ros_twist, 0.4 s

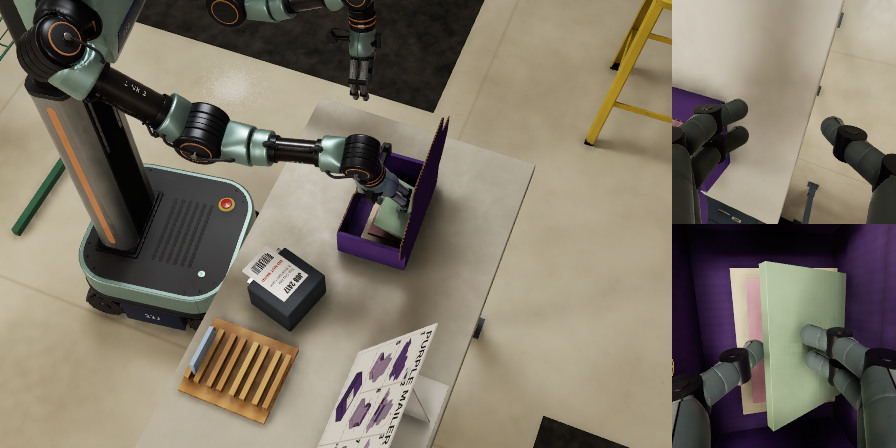R 685 -154 65, 21 22 -95, 98 -9 19, 28, tips 0 -23 146, 12 20 146, -12 24 147. L 570 109 108, 10 -32 -94, 4 95 -31, 56, tips 0 37 146, 12 -35 147, -12 -35 147. Base. Camera 886 -1204 1767, -15 49 -86, 97 24 -3

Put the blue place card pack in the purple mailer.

right_twist: {linear: {x: -0.057, y: -0.052, z: 0.126}, angular: {x: 0.00, y: 0.18, z: -0.01}}
right_gripper: {position: 0.044}
right_thumb: {thumb_x: 0.000, thumb_y: -0.004, thumb_z: 0.001}
right_index: {index_x: 0.000, index_y: 0.000, index_z: 0.000}
right_middle: {middle_x: 0.000, middle_y: 0.003, middle_z: 0.001}
left_twist: {linear: {x: 0.000, y: 0.000, z: 0.000}, angular: {x: 0.00, y: 0.00, z: 0.00}}
left_gripper: {position: 0.055}
left_thumb: {thumb_x: 0.000, thumb_y: 0.000, thumb_z: 0.000}
left_index: {index_x: 0.000, index_y: 0.000, index_z: 0.000}
left_middle: {middle_x: 0.000, middle_y: 0.000, middle_z: 0.000}
cmd_vel: {linear: {x: 0.000, y: 0.000}, angular: {z: 0.000}}
